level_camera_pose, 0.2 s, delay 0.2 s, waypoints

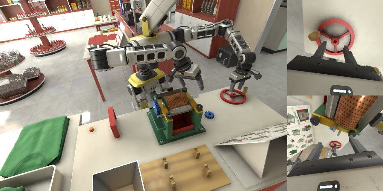R 187 413 548, 40 91 9, -68 23 70, 86. L 522 593 715, 0 100 0, -95 0 -31, 54. Base. Camera 661, -7 63 77, 99 11 0
R547603387540591509432523570086 L630648429500600500405500469054 B500500500

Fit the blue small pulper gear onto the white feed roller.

R569608389515599504421509560086
